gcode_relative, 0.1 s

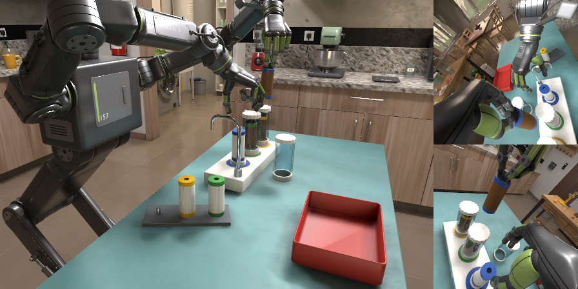R 485 82 210, -2 17 -99, 80 59 9, 62, tips 15 8 125, 24 85 125, 6 85 125, -10 41 63, -21 39 57. L 520 213 323, 1 -4 -100, -42 90 -4, 6, tips 15 -34 124, 24 -55 126, 6 -54 125, -10 -43 56, -22 -42 51. Base. Camera 776 -760 432, -38 86 -35, 92 40 1

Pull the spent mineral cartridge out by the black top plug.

T1 G91 G1 X4.1 Y1.1 Z13.3 A4.5 B0.9 C-2.1 S62.9
T1 M100 (little) -0.4 0.1 1.4
T2 G91 G1 X2.3 Y-3.1 Z-1.0 A-3.6 B-1.6 C0.1 S0.0
